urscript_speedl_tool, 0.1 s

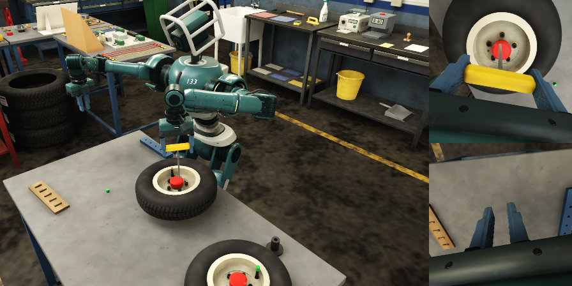R -577 679 1394, 0 100 -1, 65 0 76, 20. L -123 656 1006, 0 100 -1, -98 0 -22, 84. Base. Camera 922, 0 53 85, 100 -1 0

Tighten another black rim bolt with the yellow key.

speedl(in_tool([0.000, 0.000, 0.000, 0.00, 0.00, 0.00]), a=5) # right
rq_move(210) # right
speedl(in_tool([-0.042, -0.017, -0.011, -0.02, 0.06, -2.24]), a=5) # left
rq_move(81) # left
set_base([0.000, 0.000, 0.00])
